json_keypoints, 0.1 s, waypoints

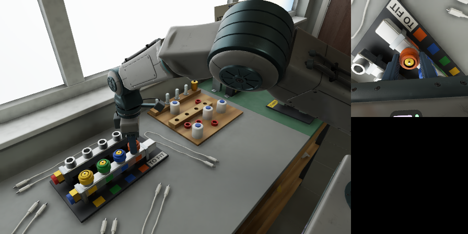R 652 222 93, 1 1 -100, -79 62 0, 36. Base. Camera 189 502 571, 57 -58 -58, -71 -70 0
{"arm": {"points": [650.2, 221.4, 213.4, 673.7, 204.9, 93.6, 629.4, 239.6, 93.3]}, "base": [0.0, 0.0, 0.000]}

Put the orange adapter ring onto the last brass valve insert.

{"arm": {"points": [650.0, 222.4, 210.2, 659.8, 200.3, 90.0, 639.4, 246.2, 90.4]}, "base": [-0.1, 0.0, 0.000]}
